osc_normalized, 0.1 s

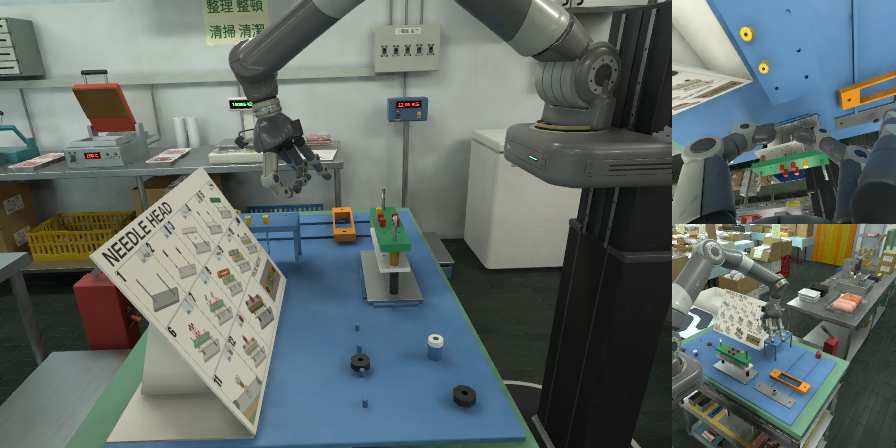R 642 -8 191, -24 9 -97, -41 -91 2, 18, tips 0 -22 158, 30 125 157, 0 19 160, -30 116 164. Base. Camera 541 902 458, 1 -94 -35, -100 0 -3

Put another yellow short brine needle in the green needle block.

[0.096, -0.007, -0.022, 0.004, -0.005, 0.141, 0.77, 0.000, 0.000, 0.000, 0.000, 0.000, 0.000, 0.000, 0.000, 0.000, 0.000, 0.000, 0.000, 0.000, 0.000, 0.000]
